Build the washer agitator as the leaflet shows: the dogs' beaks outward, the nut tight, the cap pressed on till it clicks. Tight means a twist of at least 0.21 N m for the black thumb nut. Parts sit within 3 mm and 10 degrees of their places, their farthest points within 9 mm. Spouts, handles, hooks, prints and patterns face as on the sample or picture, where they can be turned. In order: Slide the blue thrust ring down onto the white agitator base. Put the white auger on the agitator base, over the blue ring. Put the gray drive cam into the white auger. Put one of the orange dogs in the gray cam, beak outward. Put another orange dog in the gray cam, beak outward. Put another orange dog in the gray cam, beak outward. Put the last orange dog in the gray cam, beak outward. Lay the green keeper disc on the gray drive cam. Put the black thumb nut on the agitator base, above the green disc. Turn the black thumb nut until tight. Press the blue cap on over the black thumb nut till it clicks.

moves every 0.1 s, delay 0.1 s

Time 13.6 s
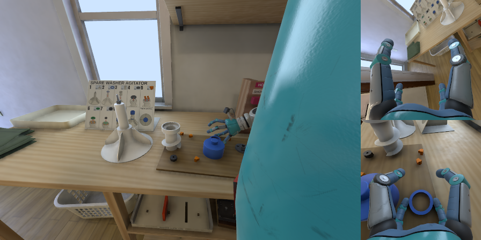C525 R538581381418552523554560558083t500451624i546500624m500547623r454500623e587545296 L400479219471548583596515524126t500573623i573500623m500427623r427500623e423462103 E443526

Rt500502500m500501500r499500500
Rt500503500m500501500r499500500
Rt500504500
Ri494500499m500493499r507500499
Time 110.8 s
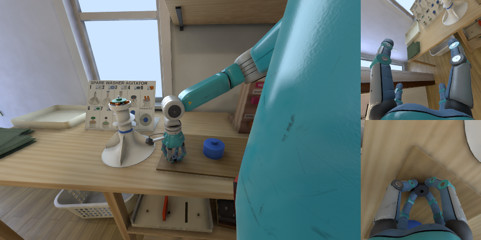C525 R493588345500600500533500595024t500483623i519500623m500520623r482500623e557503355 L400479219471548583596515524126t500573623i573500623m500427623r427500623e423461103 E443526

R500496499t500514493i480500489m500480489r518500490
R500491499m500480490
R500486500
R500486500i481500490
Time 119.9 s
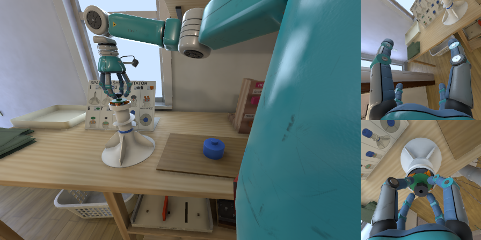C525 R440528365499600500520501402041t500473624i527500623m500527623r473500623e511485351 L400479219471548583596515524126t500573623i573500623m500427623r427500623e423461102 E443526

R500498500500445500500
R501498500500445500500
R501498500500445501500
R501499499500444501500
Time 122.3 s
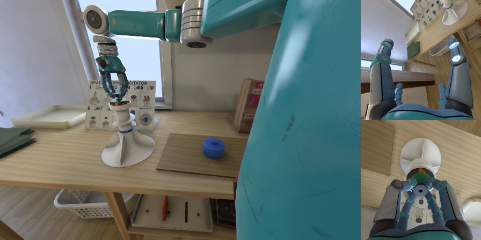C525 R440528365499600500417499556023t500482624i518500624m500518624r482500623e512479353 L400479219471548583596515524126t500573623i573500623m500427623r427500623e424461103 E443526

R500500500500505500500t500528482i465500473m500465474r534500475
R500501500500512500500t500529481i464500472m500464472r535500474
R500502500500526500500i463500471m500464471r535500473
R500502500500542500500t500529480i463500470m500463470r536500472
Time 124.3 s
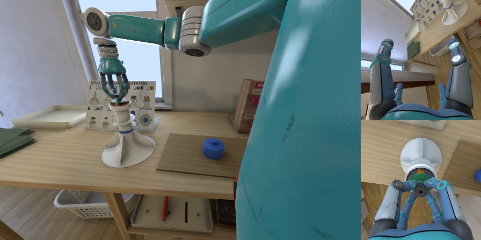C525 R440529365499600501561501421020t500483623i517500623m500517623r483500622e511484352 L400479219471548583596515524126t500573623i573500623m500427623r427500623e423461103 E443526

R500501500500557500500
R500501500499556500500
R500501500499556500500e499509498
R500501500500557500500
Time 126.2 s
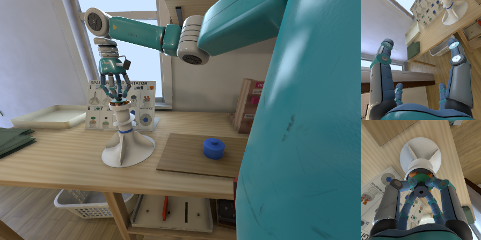C525 R440529366499600500402499483028t500479623i521500623m500521623r480500623e510489351 L400479219471548583596515524126t500573623i573500623m500427623r427500623e424461102 E443526

Rt500496500m500504500
Rt500498500i503500500
hold
R500498499500499500500t500497500i503500500m500503500r497500500
R500497499500492500500m500503500
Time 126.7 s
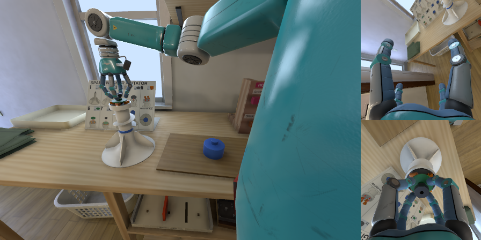C525 R440529366499600500402499483035t500476623i525500623m500524623r476500623e510489351 L400479219471548583596515524126t500573623i573500623m500427623r427500623e424461102 E443526

R500495499500482500500i502500500
R501496500500467500500
R501497500501453500500
R501498500501446500500
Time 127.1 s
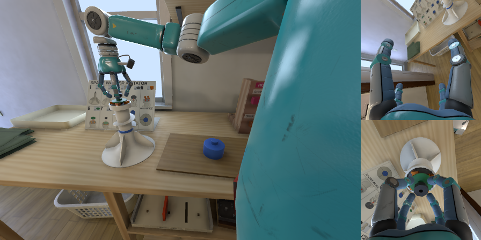C525 R440528366499600500414499449041t500473623i527500623m500527623r473500623e510487351 L400479219471548583596515524126t500573623i573500623m500427623r427500623e424461103 E443526

R500498499500445500500
R500499499500445500500
R501499500500444500500
R501499500500444501500
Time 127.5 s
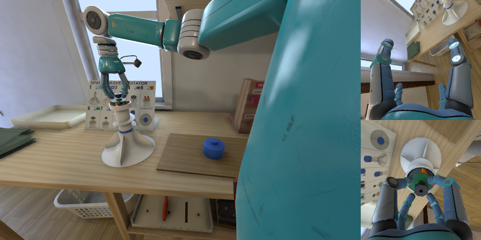C525 R440528365499600500478500402041t500473623i527500623m500527623r473500623e511485351 L400479219471548583596515524126t500573623i573500623m500427623r427500623e424461102 E443526

R501499499500445501500
R501498499501445500500
R500498500501445500500e499499500
R500498500500445500500
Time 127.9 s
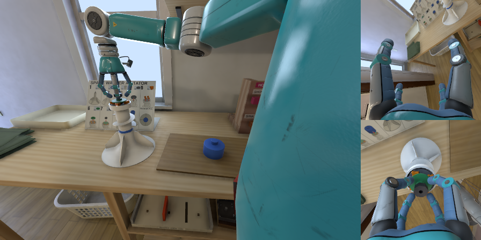C525 R440528365499600501556501417041t500473623i527500623m500527623r473500623e511484352 L400479219471548583596515524126t500573623i573500623m500427623r427500623e423461102 E443526

R501499499500445500500
R501498500500445500500
R501499500500445500500
R500499499500445501500
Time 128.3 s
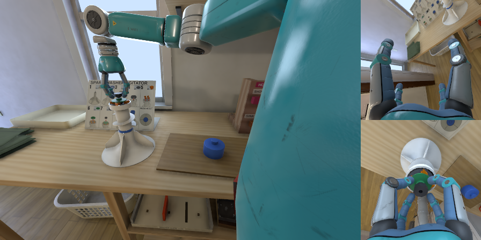C525 R440528366499600500599501484041t500473623i527500623m500527623r473500623e511482352 L400479219471548583596515524126t500573623i573500623m500427623r427500623e423461102 E443526

R500499499500445501500
R501498500501445500500
R501498500501445500500
R501498500500444500500
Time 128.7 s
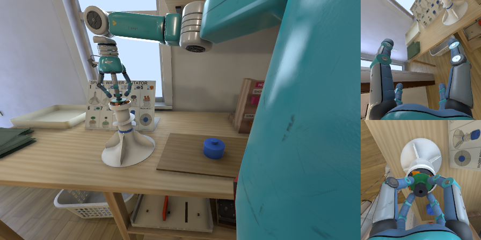C525 R440528365499600501580500560041t500473623i527500623m500527623r473500623e512481352 L400479219471548583596515524126t500573623i573500623m500427623r427500623e424461102 E443526

R501499500500445500500
R500499500500445500500
R500499499500444500500
R500498499500444500500
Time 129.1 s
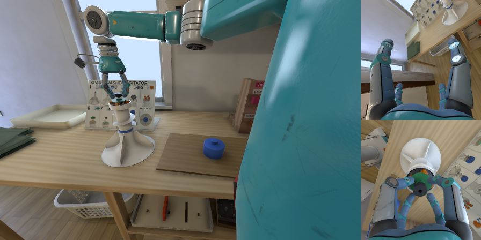C525 R440528366499600500511500599041t500473623i527500623m500527623r473500623e511480352 L400479219471548583596515524126t500573623i573500623m500427623r427500623e423461102 E443526

R501498499500445500500e501501500
R501498500500445500500
R501499500500447500500t500504500i496500500m500496500r503500500
R500498500500464501500t500512500i489500500m500488500r511500500
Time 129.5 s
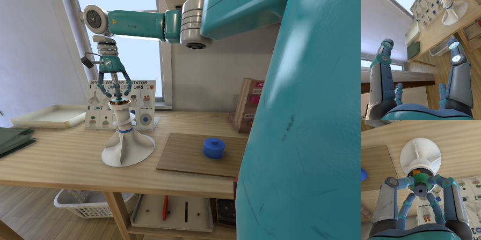C525 R440527365499600500435500576041t500473623i527500623m500527623r473500623e511479352 L400478219471548583596515524126t500573623i573500623m500427623r427500623e423461103 E443526

R501499499500482501500t500512500i488500500m500488500
R501499499t500504500i494500500m500496499r506500500
Rt500507496i489500495m500489494r510500495
Rt500519487i473500481m500473481r526500482
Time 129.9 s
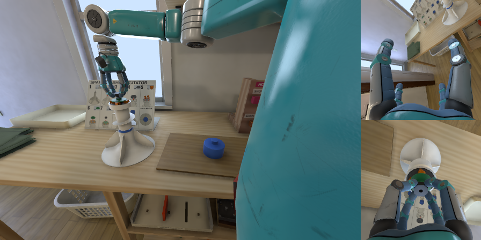C525 R440527365498600500418499557025t500481624i519500624m500519624r481500623e512479353 L400478219471548583596515524126t500573623i573500623m500427623r427500623e423461103 E443526

Rt500529478i462500466m500462467r537500467
R500498500501501500500t500529477i462500465m500462466r538500466
R500499500501508500500t500528479i463500467m500463468r537500468
R500501500500518500500
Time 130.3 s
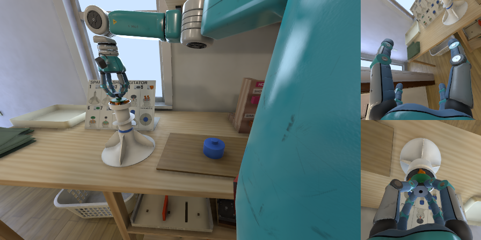C525 R440528365499600500419499559021t500483621i517500621m500517621r483500621e512479353 L400478219471548583596515524126t500573623i573500623m500427623r427500623e423461103 E443526

R501501500500533500500
R501501500500547500500
R501501500499554500500
R501501500499556500500
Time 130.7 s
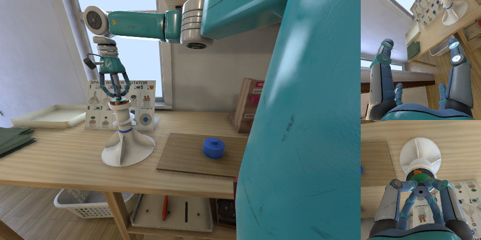C525 R440528366499600500462499592021t500483621i517500621m500517621r483500621e512480353 L400478219471548583596515524126t500573623i573500623m500427623r427500623e423461103 E443526

R501501500500556500500
R501501500500556499500
R501501500499557500500e499507499
R501501500499556500500
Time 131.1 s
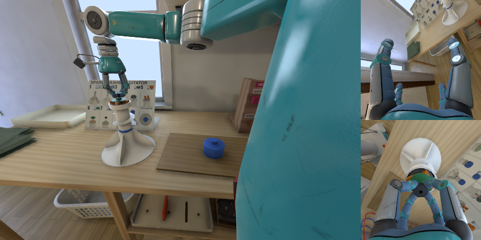C525 R440528366499600500542500591021t500483621i517500621m500517621r483500621e511481352 L400478219471548583596515524126t500573623i573500623m500427623r427500623e423461103 E443526

R501501500500556500500
R500501500500557499500
R501501500500556500500
R501501500500556500500
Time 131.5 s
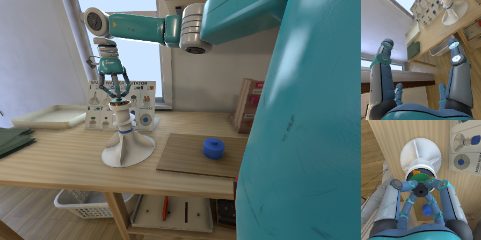C525 R440529366499600500595501531021t500483621i517500621m500517621r483500621e511483352 L400479219471548583596515524126t500573623i573500623m500427623r427500623e423461103 E443526

R501501500499557500500
R501501500499556500500
R501501500500556500500
R500501500500556499500
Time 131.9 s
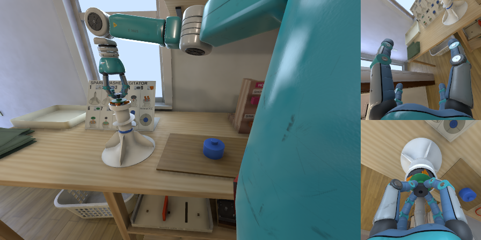C525 R440529366498600500588502452021t500483621i517500621m500517621r483500621e511484352 L400479219471548583596515524126t500573623i573500623m500427623r427500623e423461103 E443526

R500500500499556499500
R501500500499556500500
R501501500500556500500
R501500500500556500500e499507499
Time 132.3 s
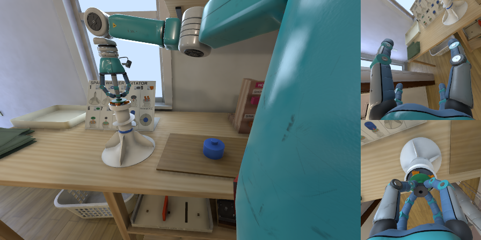C525 R440529365499600500524500403021t500483621i517500621m500517621r483500621e511485352 L400479219471548583596515524126t500573623i573500623m500427623r427500623e423461103 E443526

R501500500500556500500
R501501500499556500500
R501500500499556500500
R501500500500555499500
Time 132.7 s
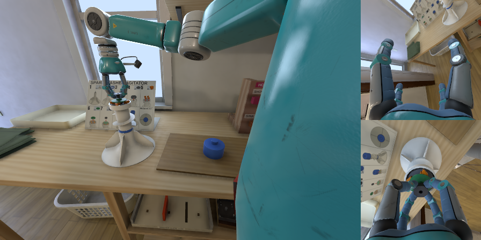C525 R440528365498600500445499417021t500483621i517500621m500517621r483500621e511487351 L400479219471548583596515524126t500573623i573500623m500427623r427500623e423461103 E443526

R501500500500556499500
R501500500500552500500
R501500500500533500500m500463470
R501500500500513500500
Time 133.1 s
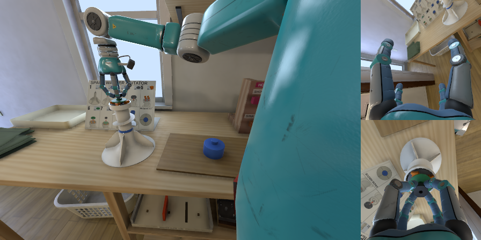C525 R440528365499600501403499477021t500483621i517500621m500517621r483500621e510488351 L400479219471548583596515524126t500573623i573500623m500427623r427500623e423461103 E443526

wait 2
Rt500522486i469500477m500470479r530500478
Rt500508496i488500494m500488495r512500494
Rt500499500i501500500m500501500r499500500
Rt500498500i502500500m500502500r498500500
Rt500497500i502500500m500503500r498500500
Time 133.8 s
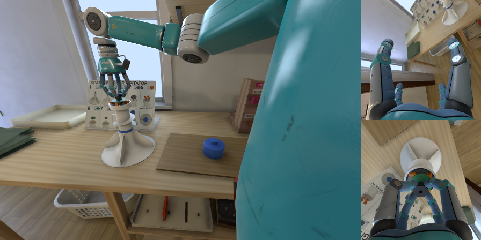C525 R440528365499600501401499483024t500481622i519500622m500519622r481500622e510488351 L400479219471548583596515524126t500573623i573500623m500427623r427500623e423461103 E443526

Ri502500500r498500500
hold
hold
R501498500500498500500t500498500i504500500m500503500r497500500
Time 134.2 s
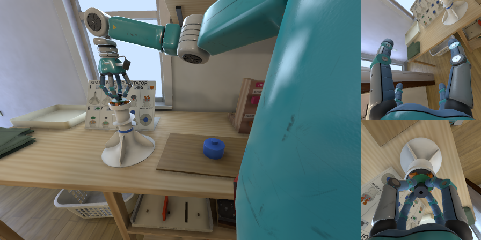C525 R440529365499600501402499483029t500479622i521500622m500521622r479500622e510489351 L400479219471548583596515524126t500573623i573500623m500427623r427500623e424461102 E443526

R501497500500492500500t500496501i505500501m500505501r496500501
R500496500500482500500t500495501i505500501m500505501r495500501
R500496499500466501500i504500501m500504501r496500501
R501498499500453500500
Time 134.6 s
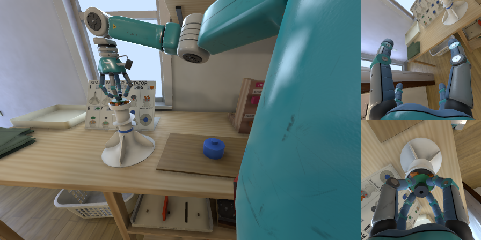C525 R440528366499600500407499464037t500475623i525500623m500525622r475500622e510487351 L400479219471548583596515524126t500573623i573500623m500427623r427500623e424461102 E443526

R501499500500446500500e500499500
R500498500500444500500t500499500
R500498499500444500500m500501500
R501498499500445500500
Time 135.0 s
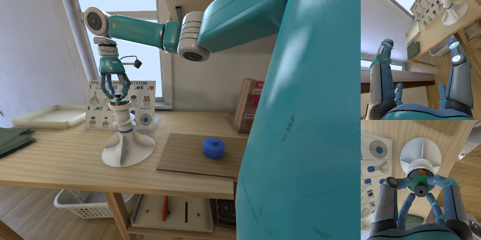C525 R440528366499600500460500408040t500473623i527500623m500526623r474500623e510486351 L400479219471548583596515524126t500573623i573500623m500427623r427500623e424461102 E443526

R501499499500445501500r499500500
R500499500500445501500
R500499500501445500500
R501498500501445500500
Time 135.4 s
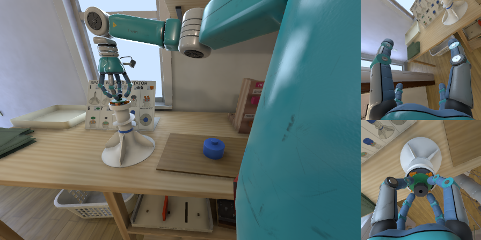C525 R440528365499600500539500408041t500473623i527500623m500527623r473500623e511484352 L400479219471548583596515524126t500573623i573500623m500427623r427500623e423461102 E443526

R501498499500445500500
R501498500500445501500
R501499500500445501500
R501499499500444500500
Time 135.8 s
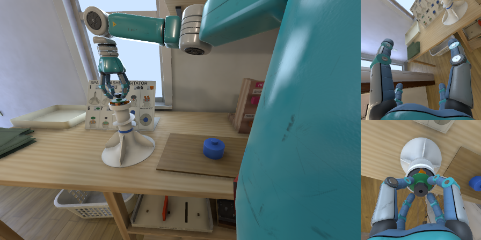C525 R440528366499600500594501465041t500473623i527500623m500527623r473500623e512483352 L400479219471548583596515524126t500573623i573500623m500427623r427500623e424461102 E443526

R500499499501444500500
R500498500501445500500
R501498500500445500500e500500500
R501498500500444500500
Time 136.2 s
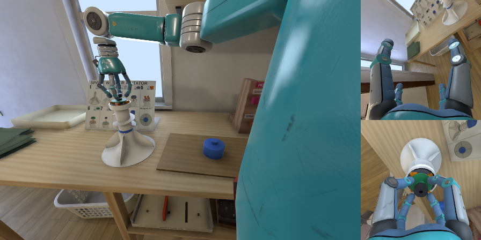C525 R440528365499600501590501544041t500473623i527500623m500527623r473500623e511482352 L400479219471548583596515524126t500573623i573500623m500427623r427500623e424461102 E443526

R501499499500445500500
R500498500500445500500
R500499500500444500500
R501499500500444500500
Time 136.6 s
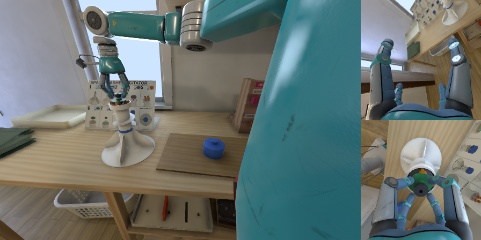C525 R440528366499600500529500596041t500473623i527500623m500527623r473500623e511481352 L400479219471548583596515524126t500573623i573500623m500427623r427500623e424461103 E443526

R501499499500445500500
R501498499500445501500
R500498499500444501500
R500498500501447500500t500503500i496500500m500497500r503500500
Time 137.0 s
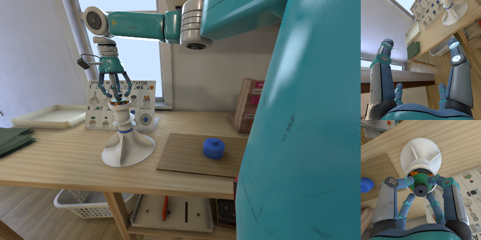C525 R440528365499600500450499587041t500473623i527500623m500527623r473500623e512480353 L400479219471548583596515524126t500573623i573500623m500427623r427500623e424461103 E443526

R500499500501464500500t500511500i489500500m500489500r511500500
R501499499500482500500i488500500
R501499499500494500500i492500500
Rt500506497i489500495m500489495r510500495
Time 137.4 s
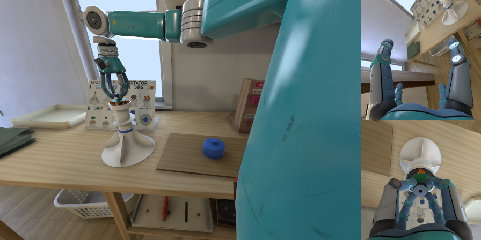C525 R440528365499600500417499556025t500481623i519500624m500519623r480500623e512479353 L400479219471548583596515524126t500573623i573500623m500427623r427500623e424461103 E443526

R501499500500500500500t500518488i473500481m500474482r526500482
Rt500528478i461500465m500462466r538500466
R501498500500501500500t500529478i461500464m500462466r538500466
R501499500500508500500t500528479i462500465m500463467r537500467
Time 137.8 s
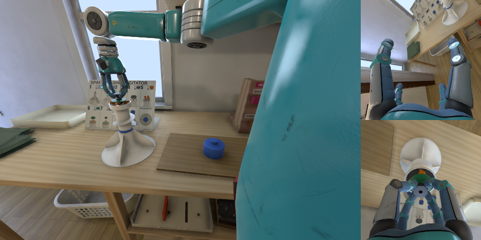C525 R440528365499600500417499556021t500483621i517500622m500517621r483500621e512479353 L400479219471548583596515524126t500573623i573500623m500427623r427500623e424461102 E443526

R501501500500518500500t500527480i462500466m500463468r537500468
R501501500500534500500
R501501500500548500500e500507499
R501501500500554500500
